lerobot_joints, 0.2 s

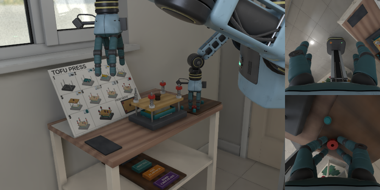R joints 48 116 -92 126 -100 48 -69, 221 -475 28, 0 0 -100, -14 -99 0, 23, tips 19 -20 131, 19 19 131, -19 19 131, -19 -19 131. L joints 118 24 -99 80 -65 98 -34, 495 86 347, 0 0 -100, 0 -100 0, 112, tips 19 66 131, 19 -66 131, -19 -66 131, -19 66 131. Torso joints 687. Base. Camera 335 778 489, 11 -95 -31, -99 -10 -3
{"right_j1.pos": 48.3, "right_j2.pos": 116.4, "right_j3.pos": -91.9, "right_j4.pos": 125.7, "right_j5.pos": -99.5, "right_j6.pos": 47.6, "right_j7.pos": -69.1, "right_grip.pos": 20, "right_thumb_x.pos": 18.9, "right_thumb_y.pos": -19.5, "right_thumb_z.pos": 131.2, "right_index_x.pos": 18.6, "right_index_y.pos": 19.5, "right_index_z.pos": 130.8, "right_middle_x.pos": -18.6, "right_middle_y.pos": 19.1, "right_middle_z.pos": 131.1, "right_ring_x.pos": -18.6, "right_ring_y.pos": -19.4, "right_ring_z.pos": 131.0, "left_j1.pos": 118.5, "left_j2.pos": 23.6, "left_j3.pos": -98.9, "left_j4.pos": 79.5, "left_j5.pos": -64.9, "left_j6.pos": 97.6, "left_j7.pos": -34.5, "left_grip.pos": 100, "left_thumb_x.pos": 18.6, "left_thumb_y.pos": 66.1, "left_thumb_z.pos": 131.0, "left_index_x.pos": 18.6, "left_index_y.pos": -66.1, "left_index_z.pos": 131.0, "left_middle_x.pos": -18.6, "left_middle_y.pos": -66.1, "left_middle_z.pos": 131.0, "left_ring_x.pos": -18.6, "left_ring_y.pos": 66.1, "left_ring_z.pos": 131.0, "t1.pos": 686.8, "forward.pos": 0.0, "left.pos": 0.0, "turn_left.pos": 0.0}

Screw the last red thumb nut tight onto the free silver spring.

{"right_j1.pos": 48.0, "right_j2.pos": 115.8, "right_j3.pos": -92.4, "right_j4.pos": 125.4, "right_j5.pos": -100.5, "right_j6.pos": 46.8, "right_j7.pos": -68.3, "right_grip.pos": 20, "right_thumb_x.pos": 18.9, "right_thumb_y.pos": -19.5, "right_thumb_z.pos": 131.2, "right_index_x.pos": 18.6, "right_index_y.pos": 20.1, "right_index_z.pos": 130.9, "right_middle_x.pos": -18.6, "right_middle_y.pos": 19.1, "right_middle_z.pos": 131.2, "right_ring_x.pos": -18.6, "right_ring_y.pos": -19.1, "right_ring_z.pos": 130.9, "left_j1.pos": 118.5, "left_j2.pos": 23.7, "left_j3.pos": -98.9, "left_j4.pos": 79.6, "left_j5.pos": -64.9, "left_j6.pos": 97.6, "left_j7.pos": -34.4, "left_grip.pos": 100, "left_thumb_x.pos": 18.6, "left_thumb_y.pos": 66.1, "left_thumb_z.pos": 131.0, "left_index_x.pos": 18.6, "left_index_y.pos": -66.1, "left_index_z.pos": 131.0, "left_middle_x.pos": -18.6, "left_middle_y.pos": -66.1, "left_middle_z.pos": 131.0, "left_ring_x.pos": -18.6, "left_ring_y.pos": 66.1, "left_ring_z.pos": 131.0, "t1.pos": 686.9, "forward.pos": 0.0, "left.pos": 0.0, "turn_left.pos": 0.0}
